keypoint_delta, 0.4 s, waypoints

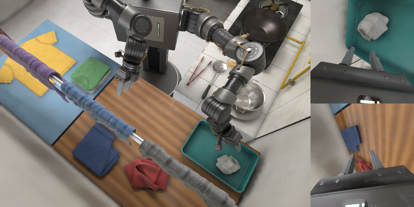R -150 745 368, -34 82 -47, 48 58 66, 45. L 353 877 141, 51 77 -39, -61 64 46, 45. Base. Camera 1751, -1 93 38, 100 1 0

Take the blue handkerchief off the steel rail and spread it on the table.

R500500500 L452447525436507478471536512 B500500500
